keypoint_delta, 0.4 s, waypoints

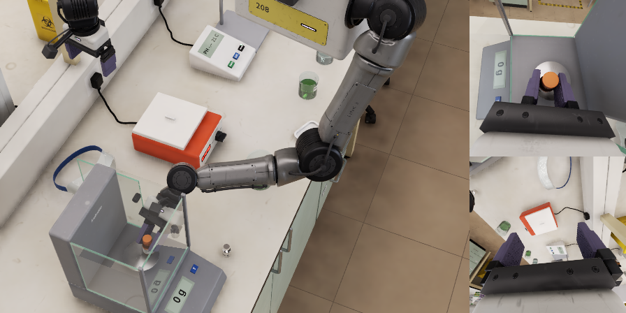R -341 1201 1215, 0 100 0, -83 0 56, 94. L -210 1482 884, -47 58 -67, -82 0 57, 27. Base. Camera 2527, 0 79 61, 100 0 0

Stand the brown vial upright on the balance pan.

R500500500500500500500500501 L491509486483499511515499490 B500500500
